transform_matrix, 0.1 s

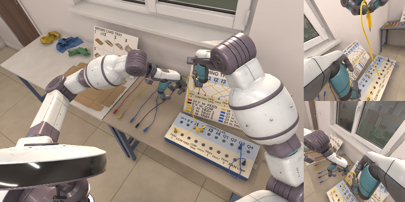R 656 -82 513, -13 21 -97, 87 50 -1, 0, tips 24 45 134, 28 65 136, 9 56 78. L 671 27 340, -12 -20 -97, -87 50 0, 19, tips 24 -30 133, 25 -86 135, 9 -54 93. Base. Camera 165 -299 1084, 46 43 -78, 54 -83 -14
right matrix: -0.478 0.869 -0.129 0.656 0.843 0.495 0.212 -0.082 0.248 -0.008 -0.969 0.513; gripper: 0.000; thumb: 0.024 0.045 0.134; index: 0.028 0.065 0.136; middle: 0.009 0.056 0.078
left matrix: -0.486 -0.865 -0.123 0.671 -0.841 0.501 -0.204 0.027 0.238 0.004 -0.971 0.340; gripper: 0.019; thumb: 0.024 -0.030 0.133; index: 0.025 -0.086 0.135; middle: 0.009 -0.054 0.093
base: 0.000 0.000 0.000

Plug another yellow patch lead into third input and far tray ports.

right matrix: -0.478 0.869 -0.129 0.656 0.842 0.495 0.212 -0.082 0.248 -0.008 -0.969 0.513; thumb: 0.025 0.049 0.132; index: 0.029 0.061 0.134
left matrix: -0.485 -0.866 -0.119 0.676 -0.841 0.500 -0.206 0.022 0.238 0.000 -0.971 0.296; gripper: 0.020; index: 0.026 -0.085 0.135; middle: 0.008 -0.055 0.093
